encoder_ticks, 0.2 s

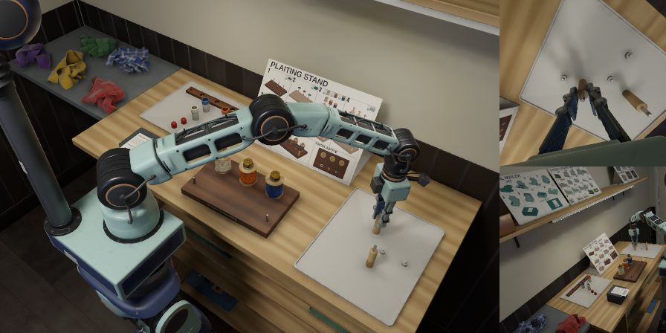R joints 38 68 -12 48 12 65 -5, 526 -459 73, 0 0 -100, -68 -73 0, 21. Torso joints 442. Base. Camera -352 -660 1103, 56 43 -71, 60 -80 -1
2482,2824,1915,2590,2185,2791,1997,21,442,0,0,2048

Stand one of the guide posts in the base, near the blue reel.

2481,2809,1914,2601,2184,2795,1996,15,442,0,0,2048
